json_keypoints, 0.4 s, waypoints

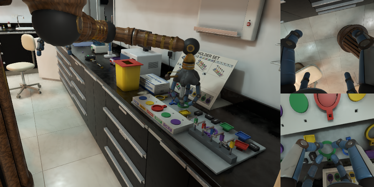R 633 -486 63, 1 0 -100, 100 2 1, 42, tips 0 -30 177, 33 -1 178, 0 31 178, -32 0 178. L 508 267 263, 0 0 -100, 0 -100 0, 195, tips 0 110 179, 110 0 179, 0 -110 179, -110 0 179. Base. Camera -336 -696 506, 83 40 -39, 45 -89 4
{"right": {"points": [632.6, -485.9, 183.3, 602.2, -487.0, 63.1, 664.3, -485.7, 63.5], "thumb": [0.0, -30.4, 177.4], "index": [32.6, -0.9, 178.2], "middle": [0.2, 31.4, 177.9], "ring": [-32.5, -0.5, 178.1]}, "left": {"points": [508.0, 266.7, 383.4, 507.8, 159.0, 263.4, 507.7, 374.4, 263.5], "thumb": [0.0, 109.8, 178.8], "index": [109.8, 0.0, 178.8], "middle": [0.0, -109.8, 178.8], "ring": [-109.8, 0.0, 178.8]}, "base": [0.0, 0.0, 0.000]}

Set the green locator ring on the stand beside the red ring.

{"right": {"points": [557.3, -463.1, 205.1, 533.3, -464.7, 85.1, 580.9, -463.3, 85.0], "thumb": [0.0, -21.4, 173.4], "index": [15.6, 0.1, 171.2], "middle": [0.2, 15.4, 170.9], "ring": [-16.5, -0.5, 171.1]}, "left": {"points": [507.7, 266.5, 383.4, 507.6, 158.9, 263.3, 507.6, 374.3, 263.5]}, "base": [0.5, 0.1, 0.001]}
